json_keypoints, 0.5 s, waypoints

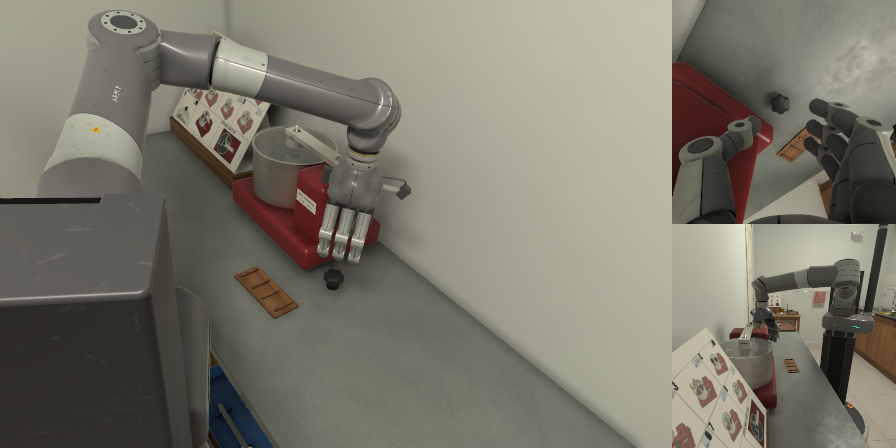R 387 -366 129, -3 6 -100, -92 39 5, 61, tips 0 -44 176, 30 41 178, 0 41 178, -30 41 178. Base. Camera -336 -137 691, 79 -23 -57, -20 -97 12
{"arm": {"points": [390.2, -373.5, 249.1, 424.2, -381.7, 127.3, 349.6, -350.1, 131.4], "thumb": [0.0, -43.5, 175.8], "index": [30.3, 41.2, 178.0], "middle": [0.0, 40.8, 177.6], "ring": [-30.3, 41.3, 178.2]}, "base": [0.0, 0.0, 0.000]}

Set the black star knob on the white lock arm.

{"arm": {"points": [394.6, -368.0, 186.4, 426.8, -381.9, 64.6, 358.6, -337.3, 68.8], "thumb": [0.0, -44.0, 175.8], "index": [30.3, 41.5, 178.0], "middle": [0.0, 41.2, 177.6], "ring": [-30.3, 41.6, 178.3]}}
